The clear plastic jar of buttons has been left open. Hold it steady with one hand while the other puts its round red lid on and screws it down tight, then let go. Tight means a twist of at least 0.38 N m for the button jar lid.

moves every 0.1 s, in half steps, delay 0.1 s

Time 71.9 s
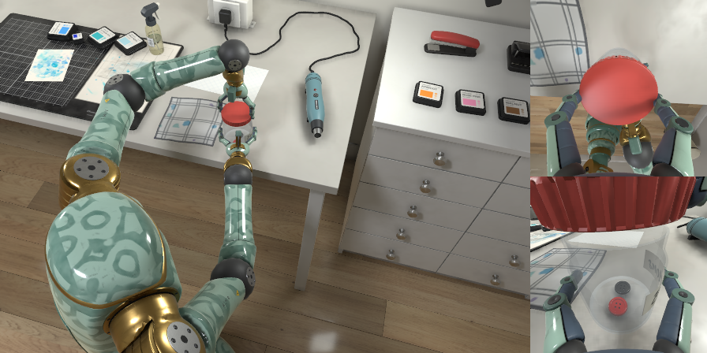C554 R485723445495514599600500505073t500458596i500542597e486714339 L485707445500600500597500474067t500539597i500462597e425679431

Rt500528500i500457494
Rt500544491i500441476
Rt500546489i500441472
Rt500546486i500441470
hold
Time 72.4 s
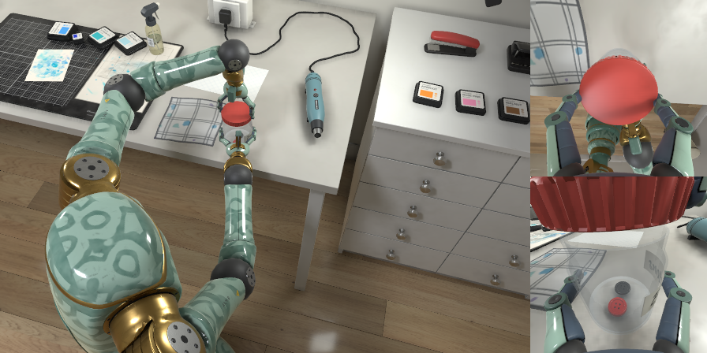C554 R485723445495514599600500505068t500459597i500538597e486714339 L485707445500600500597500474067t500539597i500462597e425679431

Ri500442470
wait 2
L498502497
L498504497
L498508497
L499512498
L499514498
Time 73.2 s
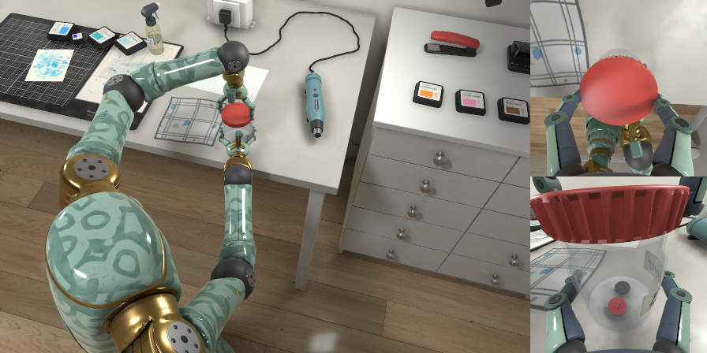C554 R485723445495514599600500505068t500459597i500538597e486714339 L485708445500600500597500474067t500539597i500462597e425680431

L500512496502506499500
L500504496502524499500
L499502498500548500500
L499502498500578500500
L497502499500598500500
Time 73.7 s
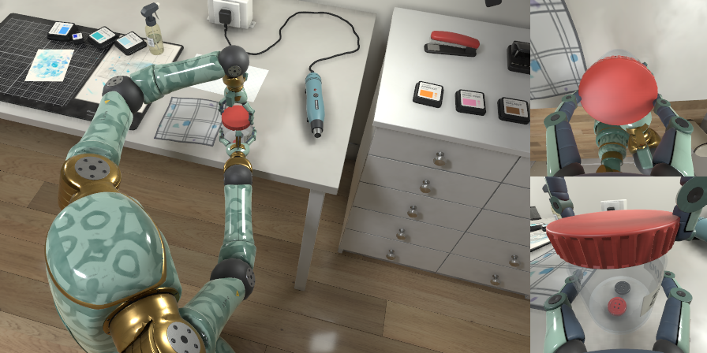C554 R485723445495514599600500505068t500459597i500538597e486714339 L485711445500600500590500457066t500538597i500461597e424681430

L497502499501606502500
L499500498501606502500
L499500498500606500500e503494501
L499500498500608500500
L499500498500608500500
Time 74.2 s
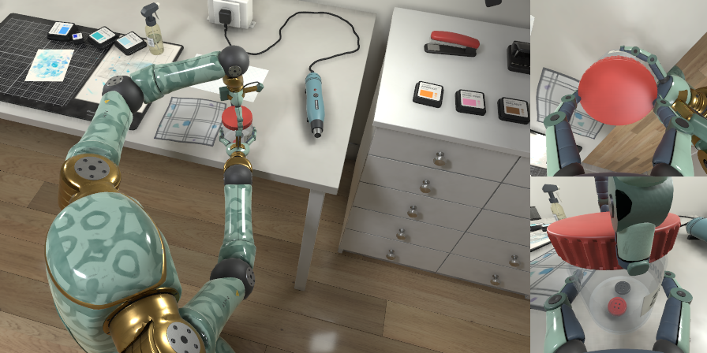C554 R485723445495514599600500505068t500459597i500538597e486714339 L485711445500600500516500401066t500538597i500461597e424680430

L499500498500606500500
L499500498500606500500
L501500497500608500500
L501500497500608500500
L501500497500606500500e503494501
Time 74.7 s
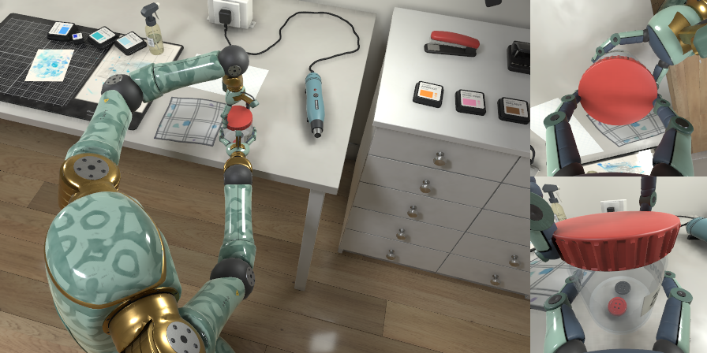C554 R485723445495514599600500505068t500460597i500539597e486713339 L485711445500600500425500434066t500538597i500461597e424680431

L501500497500606500500
L501500497500606500500
L501500497500606500500
L500500496500606500500
L500500496500606500500
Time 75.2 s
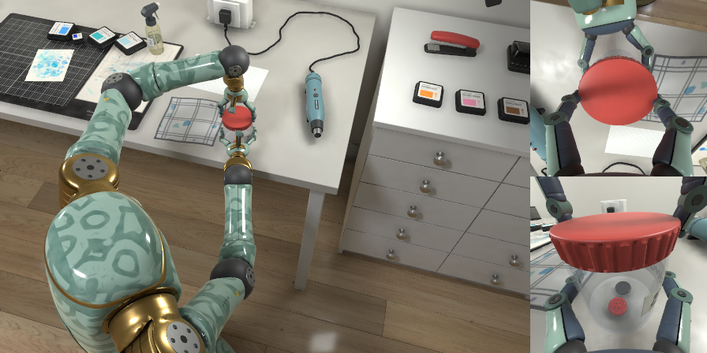C554 R485723445495514599600500505068t500460597i500539597e486713339 L485711446500600500404500528066t500538597i500461597e424679431

L500500496500608500500
L500500496500608500500
L500500496500606500500e503496501
L500500496500606500500
L500500496502606499500
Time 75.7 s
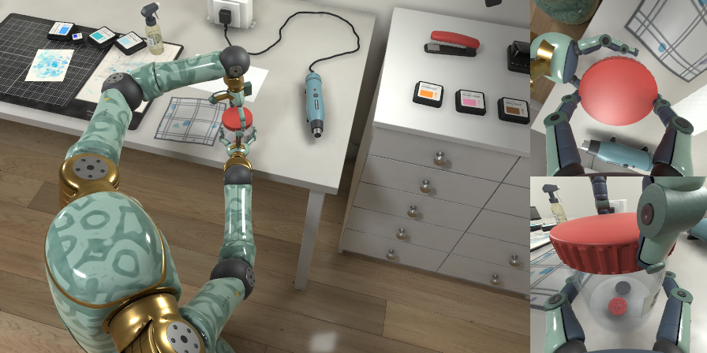C554 R485723445495514599600500505068t500460597i500539597e486714339 L485711445500600499472500596067t500538597i500461597e424678431

L497500495502606499500
L497500495500606500500
L498500497501606502500
L498500497501600502500
L498500497500584500500e503496501
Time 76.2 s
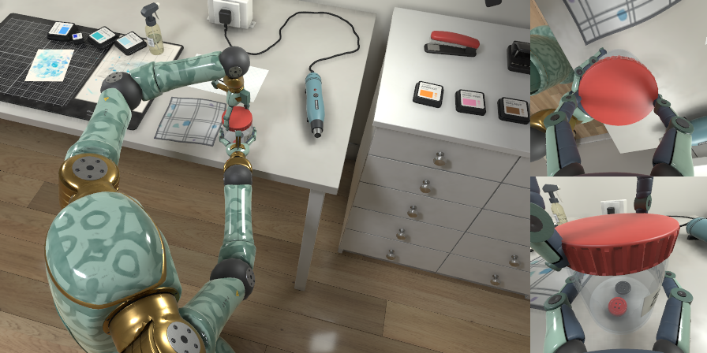C554 R485723445495514599600500505068t500460597i500539597e486714339 L485711445500600500566500575067t500539597i500461597e424678431

L498500497500562500500
L498498497500532500500
L498498497500510500500
hold
hold
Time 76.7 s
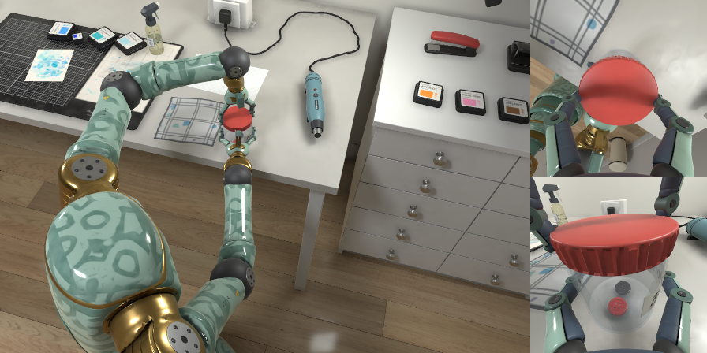C554 R485723445495514599600500505068t500460597i500539597e486714339 L485711445500600500593501537066t500539597i500461597e424678431

Lt500469496i500546488
Lt500492501i500512501
Lt500501500i500498500
Lt500503500i500496500
Lt500506500i500493500
Lt500508499i500491500
L499498498i500496500
Lt500501500
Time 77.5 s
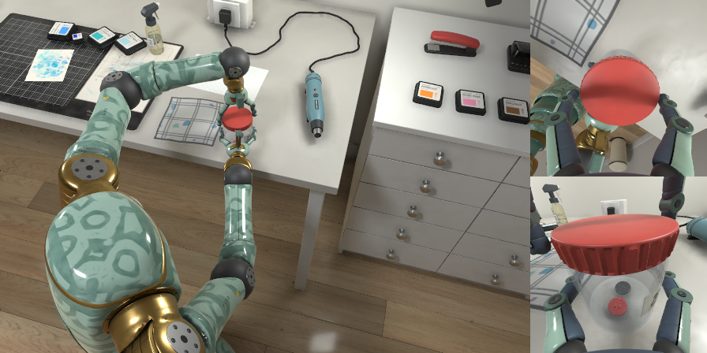C554 R485723445495514599600500505068t500460597i500539597e486714339 L485712445500600500593501537083t500547596i500453597e424678431

L499498498502490499500
L501498497502456499500
L501498497500426500500
L499498498500414500500
L498496497500412500500
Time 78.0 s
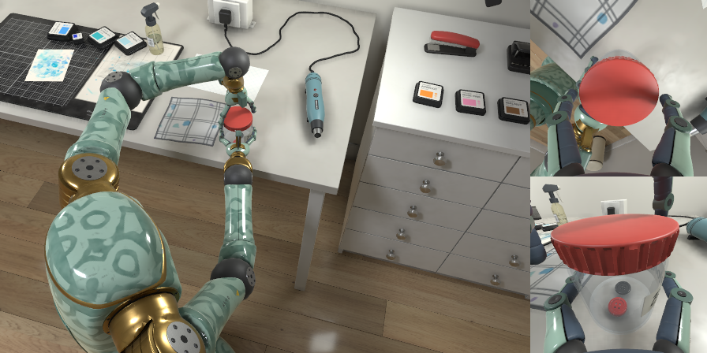C554 R485723445495514599600500505068t500460597i500539597e486714339 L485712445500600500578500563083t500548596i500453597e424678431

L498496497500414500500e503496501
L499498498500414500500
L499498498500412500500
L501498497500424500500
L501498497500456500500
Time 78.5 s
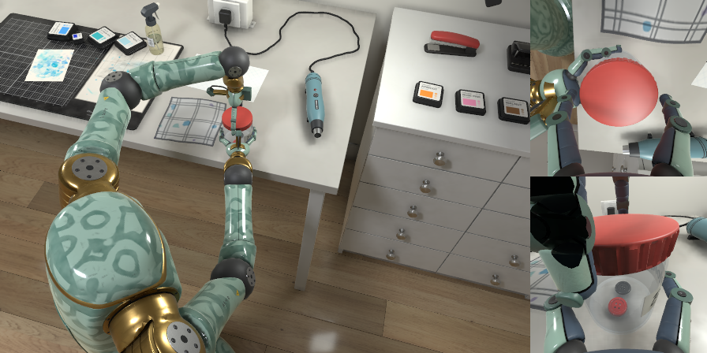C554 R485723445495514599600500505068t500460597i500539597e486714339 L485711445500600500506500600083t500548596i500453597e424678431

hold
hold
Lt500494500i500504500
hold
Lt500495500i500504500
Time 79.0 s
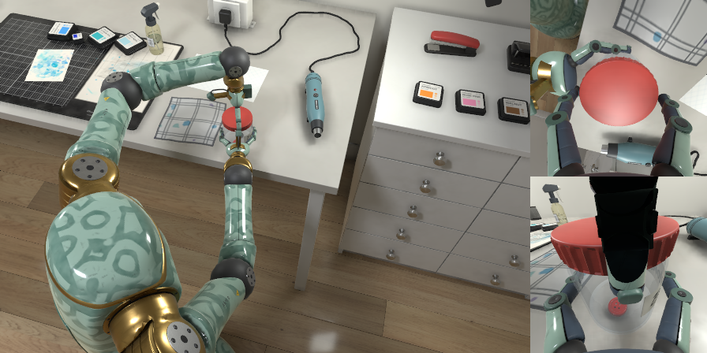C554 R485723445495514599600500505068t500460597i500539597e486714339 L485711445500600500486500599079t500545597i500455597e424678431

Lt500497500i500503500
Lt500497500i500504500
Lt500502500
Lt500500501i500501500
Lt500480501i500529499
Lt500462495i500551486
Lt500455487i500560471
L498498497500510500500t500456488
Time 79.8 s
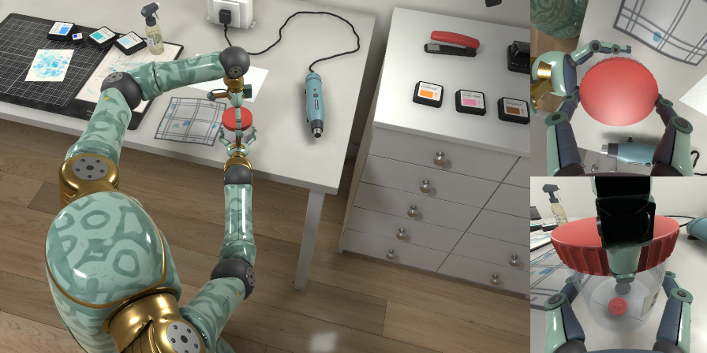C554 R485723445495514599600500505068t500460597i500539597e486714339 L485711445500600500486500599067t500539597i500461597e424678431

L498498497500540500500t500456486i500559469
L498498497500566500500
L498498497502574499500
L498498497502574499500
L499498498500564500500
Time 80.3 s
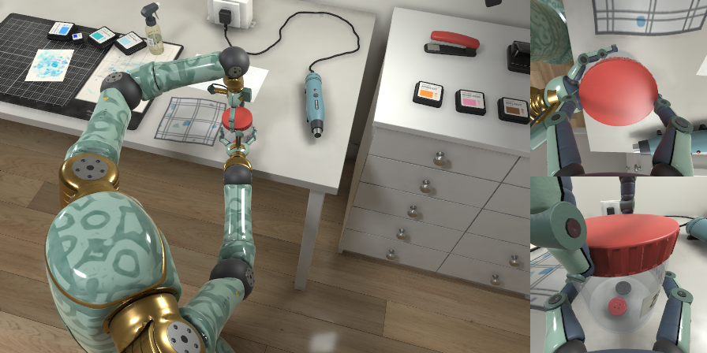C554 R485723445496514599600500504068t500460597i500539597e486714339 L485711445500600500534500594067t500539597i500461597e424678431

L499498498500552500500
L498498497501542502500
L498498497501532502500
L498498497500520500500
hold
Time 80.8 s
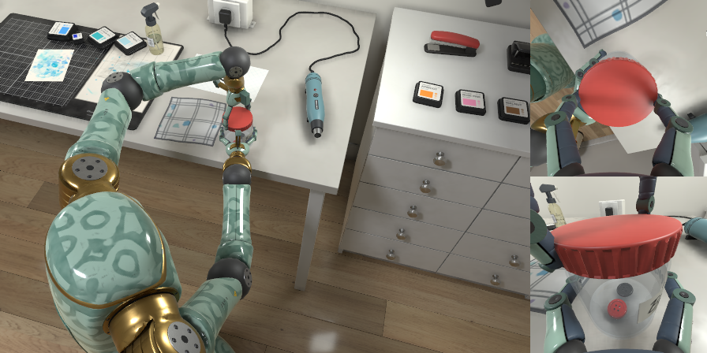C554 R485723445497514599600500503068t500461597i500540596e485714339 L485711445500600500566500575067t500539597i500461597e424678431

Rt500543487i500440470 L497500499
hold
Rt500530496i500453489 Lt500469495i500546488
Rt500507501i500485502 Lt500493501i500512501
Rt500498500i500501500 Lt500502500i500499500
Rt500497500i500503500 L496498498t500504500i500497500
Rt500495500i500506500 Lt500506500i500494501
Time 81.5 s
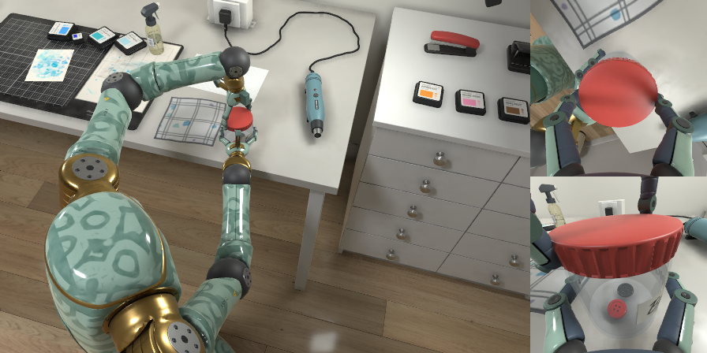C554 R485723445497514599600500503071t500459597i500541596e485714339 L485712445500600499567501574071t500541597i500459597e424678431

Rt500490499i500510500 Lt500511499i500492500
Rt500493499i500506500 Lt500507499i500495499
Ri500502501 Lt500502499
R498496489i500499501 L499492498t500499500
R498494471 L499478498
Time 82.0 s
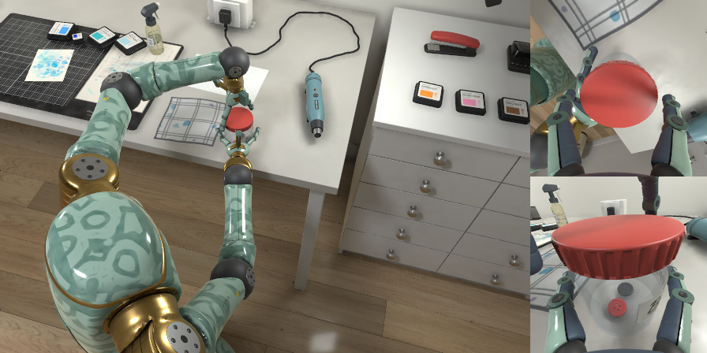C554 R485723445495514599600500505083t500450596i500551596e486714339 L485712445500600500568500573083t500551596i500451597e424678431

R500492448 L498460494
R502486425t500501500i500499500 L496444491
R501482413e517548427 L494434490e506474501
R501480421e518536436 L492438488
R501482435e510524449 L491450487
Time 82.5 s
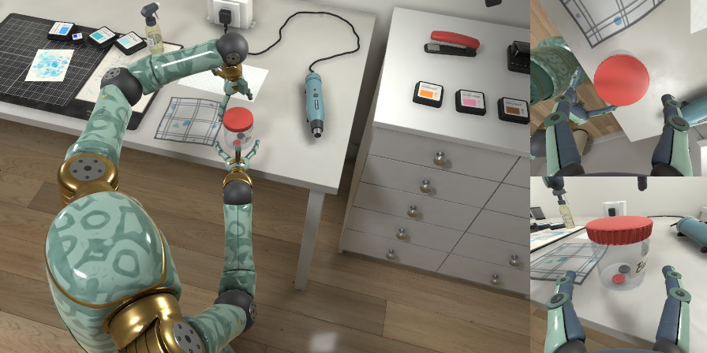C554 R485720430495514599600500505083t500451596i500549597e488725325 L484700444500600500568500573083t500550596i500451596e425674431

R500484452 L492464488
R500488467 L495476492
R498492482 L497486495
R498496494
L498498497
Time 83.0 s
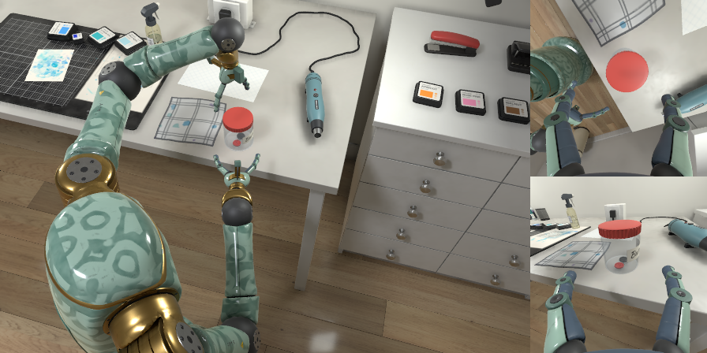C554 R486717419495514599600500505083t500451596i500549597e489729315 L483692442500600500568500573083t500550596i500451596e425671431

hold
hold
hold
hold
hold
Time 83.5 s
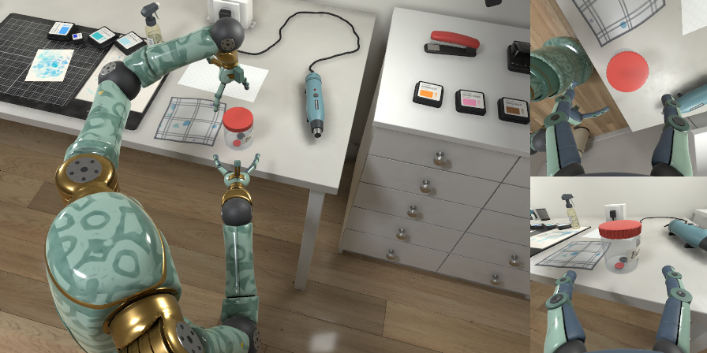C554 R485717419495514599600500505083t500451596i500549597e489729315 L482692442500600500568500573083t500550596i500451596e425671431

hold
hold
hold
hold
hold
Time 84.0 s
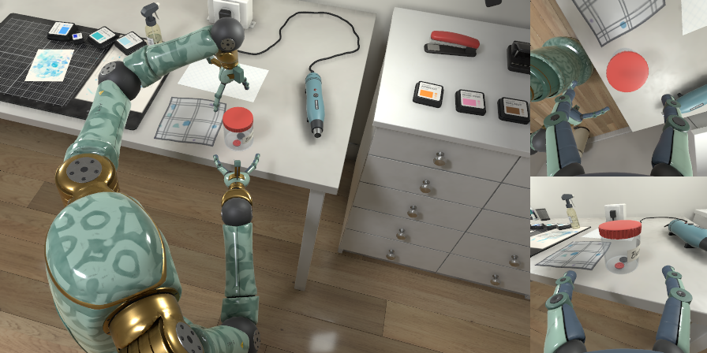C554 R485717419495514599600500505083t500451596i500549597e489729315 L482692442500600500568500573083t500550596i500451596e425671431

done
